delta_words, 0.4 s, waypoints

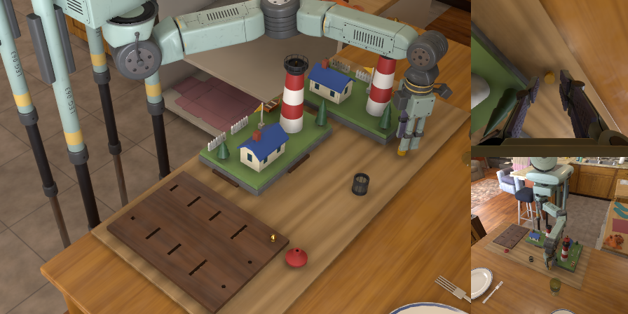R 415 934 1088, 0 100 0, 19 0 -98, 36. Base. Camera 996, 0 68 74, 100 0 0

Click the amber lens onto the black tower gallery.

R down 18 B500500500
